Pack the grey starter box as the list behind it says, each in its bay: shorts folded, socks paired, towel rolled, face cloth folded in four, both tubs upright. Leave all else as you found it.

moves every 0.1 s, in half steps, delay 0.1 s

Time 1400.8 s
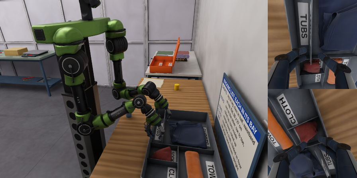C525 R523672453512599496415512551031t500476645i512524646m488524646e420652458 L539672494510599491595488470031t500525646i512477647m488476647e462651566

R443498560500496498500 L451498564
R448498555 L454498558502496498500
R456498543 L463498548
R467498534500498500500 L473498537
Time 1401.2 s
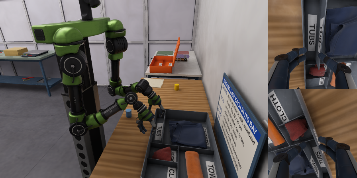C525 R513672463514599496414514549031t500476645i512524647m488524646e412651455 L531672506512599492595486472032t500525646i512476647m488476647e453649576

R481500519 L485498521
hold
L496500503502500500500
hold
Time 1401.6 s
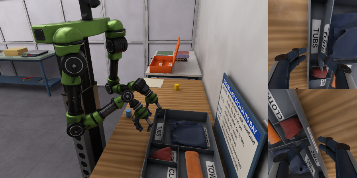C525 R510672467514599496414514548031t500476645i512524647m488524646e410651454 L528672509512599492595486472032t500525646i512476647m488476647e451648579

R498498500
hold
B499502500
B498506500
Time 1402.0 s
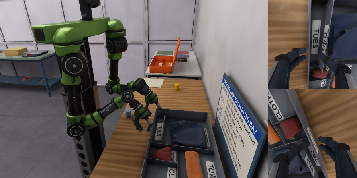C525 R509672467514599496414514548031t500476645i512524647m488524646e410651454 L528672510512599493595486472032t500525646i512476647m488476647e451648579

B496511501
B494516501
B492520501
B491524501
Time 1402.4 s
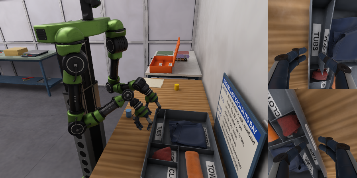C525 R510672474514599496413514548031t500476645i512524647m488524646e411651461 L529672516512599493595486472032t500525646i512476647m488476647e451648586

B489528502
B487533502
B486536502
B485540503
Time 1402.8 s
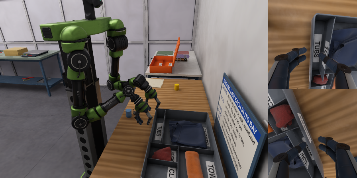C525 R511672489514599496413514548031t500476645i512524647m488524646e412651476 L529672532512599493595486473032t500525646i512476647m488476647e451648601

B483544503
B481547503
B480550503
B480553503
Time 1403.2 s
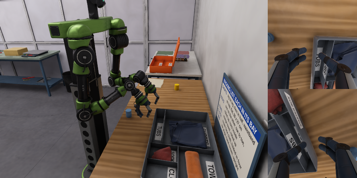C525 R512672512514599496413514547031t500476645i512524647m488524646e413651497 L530672555512599493596486474032t500525646i512476647m488476647e451648623

B479556503
R500500502 B477559504
B476561504
B476563504
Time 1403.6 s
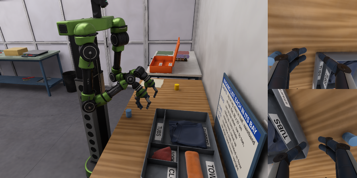C525 R513672540514599496412514546031t500476645i512524647m488524646e414651525 L531672584512599493596486475032t500525646i512476647m488476647e451648651

B475564504
B474566504
B474567504
B473568504
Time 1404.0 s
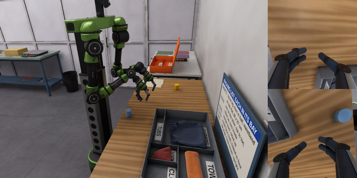C525 R514672573514599497412514545031t500476645i512524647m488524646e415651556 L531672616513599493596486476032t500525646i512476647m488476647e451648682

B473569505
B473570505
B473569504
B473569504
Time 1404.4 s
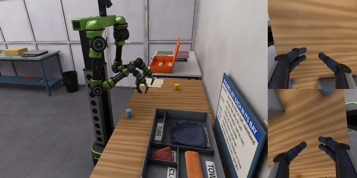C525 R514672607514599497411514544031t500476645i512524647m488524646e416651588 L531672651513599494596486477032t500525646i512476647m488476647e449648716

B474568504
B474567504
B474566504
B475565504
